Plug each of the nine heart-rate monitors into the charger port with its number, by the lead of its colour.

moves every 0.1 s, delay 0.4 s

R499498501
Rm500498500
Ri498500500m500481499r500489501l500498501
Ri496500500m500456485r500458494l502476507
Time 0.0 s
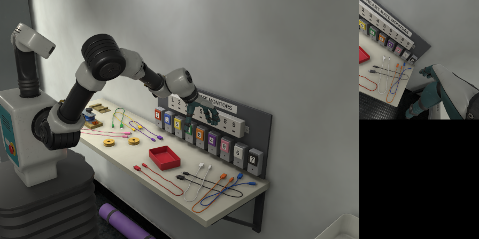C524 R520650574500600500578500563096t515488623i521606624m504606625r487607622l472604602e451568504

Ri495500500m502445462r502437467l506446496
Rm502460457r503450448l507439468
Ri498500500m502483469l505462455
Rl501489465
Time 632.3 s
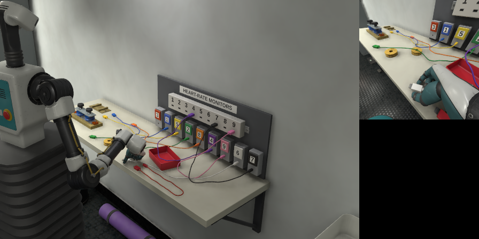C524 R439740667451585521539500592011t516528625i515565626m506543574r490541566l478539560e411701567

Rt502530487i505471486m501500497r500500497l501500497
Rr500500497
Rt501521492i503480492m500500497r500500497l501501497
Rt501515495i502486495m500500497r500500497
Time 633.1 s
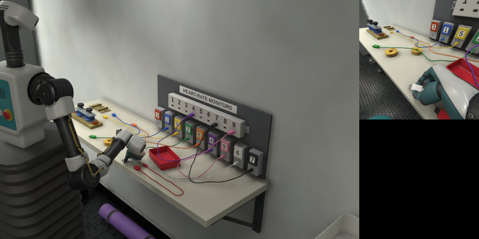C524 R439740668451585521539500592004t516533624i516560625m507543570r490540562l479539557e411701567

hold
Rm500501498l500501499
R500500502
Rm500501498r499501499l500501499
Rt501516495i502484494l500501499
Rt501520493i503481492r499501499
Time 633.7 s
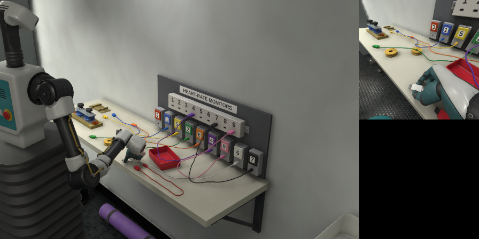C524 R439740668451585521539500592005t516532624i516561626m507543565r490541557l479539552e411701567

Rt502523492i504478491r500501499l500501499
Rt502526490i504475489
Rt502530487i503471486
Rt503531486i501469484
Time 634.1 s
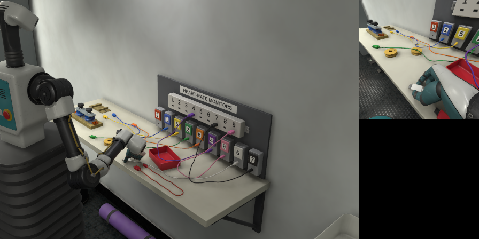C524 R439740668451585521539500592006t516532624i516561625m507545563r490542556l478541551e411701568

Rt504531486
Ri505470485
hold
hold
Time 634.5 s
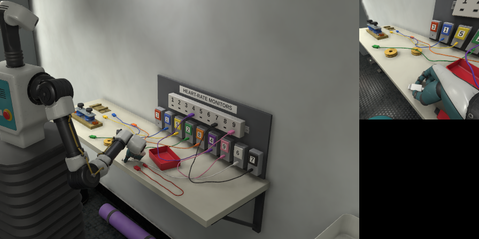C524 R439741668451585521539500592005t516533624i518560625m507545563r490543556l478542551e411701568

R502487501500499497500
R506472502501498494500
R511457502501498490500t502528488i505473487r500501500
R516451502499500488500t502520493i504480492
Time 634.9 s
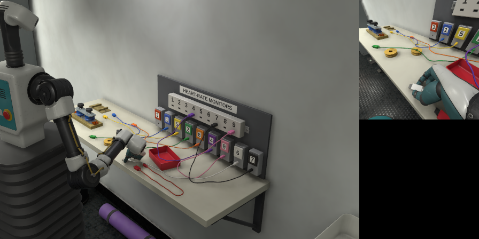C524 R439741668451585521539500592005t517533624i516560625m507545563r490543556l478542551e411701568

R522448502498504487500t501514496i502486495m500501499
R526450502497508488500t501515495i501484494m500501500
R528455501497513490500t501514495i501485495
R529461501497517492500t501517495i502484495
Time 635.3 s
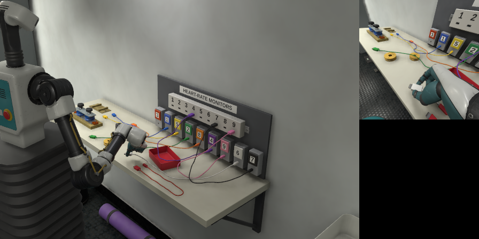C524 R442732668457588521537496593005t517533624i516560625m507545563r490543556l478542551e415699566

R528467501498519494500t501520493i503481493
R526472501499520495500t502523492i504478491
R524478500500520497500t502525490i505474489
R523481500501520499500t503528488i506472487
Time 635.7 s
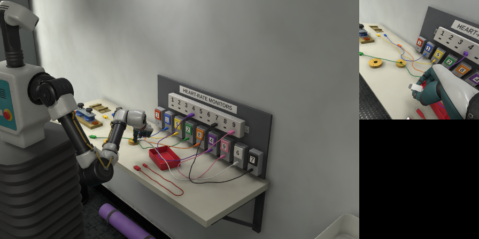C524 R455711668476595521548493587006t517532624i515561625m507546562r490543556l478542551e424696567

R522483500502520500500t502526489i505473488
R522484501502520501500t502523491i505476490
R521486500502520501500t501518494i503480493
R520488500503520501500t501513496i503485495
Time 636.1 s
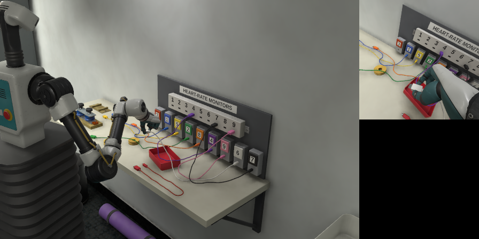C524 R465701668487596525567491573005t517533624i515561625m507546562r490543556l478542551e427696573

R519489500503520502500
R519490501503519502500
R519490501504519502500
R519491501504520502500
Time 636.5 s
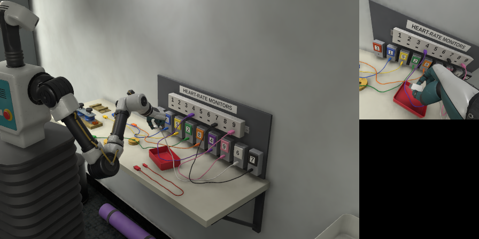C524 R475695668494595531587490549005t517533624i515561626m507546562r490543556l478542551e428696579

R519492500504520502500
R518493501504520502500
R518494500504520502500
R518493501504520502500t501516495i502483494
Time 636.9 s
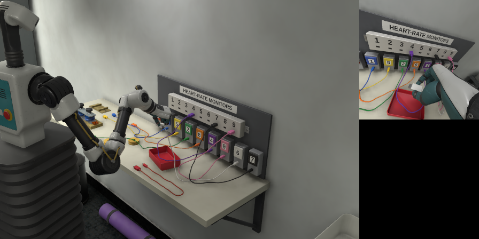C524 R484691668500593537597491524006t517532624i516561626m507546562r490543556l478542551e428697587

R519494501504520502500t501514495i502484494
R519495502504519502500
R519496501503519501500
R519496501503520501500i502485495
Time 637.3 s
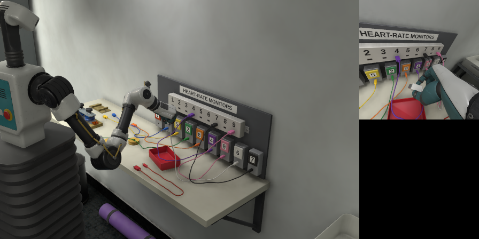C524 R492689668508591541600494495006t517532624i516561626m507546562r490543556l478542551e428697596

R520497502503520500500
R523497503504520499500
R524499504503520499500
R526501504503520498500
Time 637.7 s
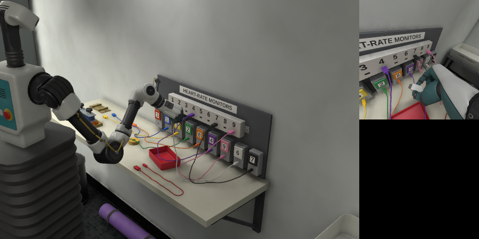C524 R500688669517589543595497469006t517532624i516560625m507546562r490543556l478542551e429695605

R530505506503520498500
R533508508503518498500
R531510509502513499500t501516495i503484494
R523511507501507499500t501519493i504480492
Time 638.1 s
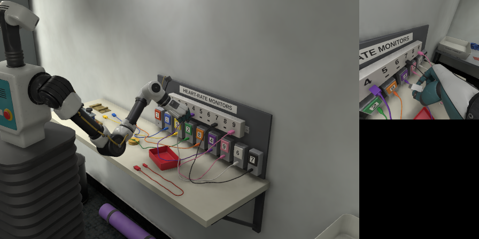C524 R511687670528587540583499444006t517532624i515561625m507546562r490543556l478542551e430692614

R512507504501503499500t501522492i504477490
Rt501521493i503479492
Rt500514496i501485495
R498497499500500500500i502486495
